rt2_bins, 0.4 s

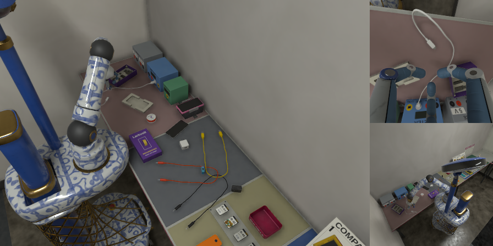R 326 484 100, 12 12 -99, 42 89 16, 26, tips 0 -21 133, 19 10 133, -18 10 133. Base. Camera 18 -869 1180, 35 59 -73, 86 -51 0

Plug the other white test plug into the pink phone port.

0 103 131 102 114 138 148 208 128 128 128 128 128 128 128 128 128 128 128 128
